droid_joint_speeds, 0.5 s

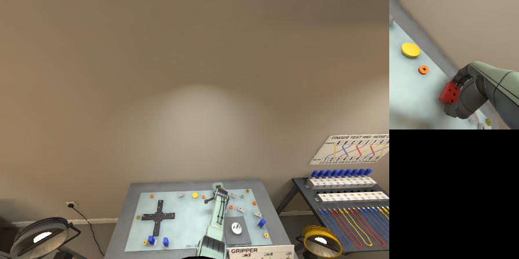R joints 14 20 51 8 -33 -32, 677 -130 45, 3 -21 -98, 99 15 0, 51, tips 20 20 149, 31 90 150, 8 90 150, -14 49 72. Torso joints 834. Base. Camera 118 5 1069, 80 5 -60, 7 -100 0

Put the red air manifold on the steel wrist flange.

[-0.03, -0.25, 0.86, -0.40, -0.60, 0.63, 0.69, 0.000, 0.000, 0.000, 0.000, 0.000, 0.000, 0.000, 0.000, 0.000, 0.000, 0.002, -0.005, 0.000, 0.000, 0.000, 0.000]
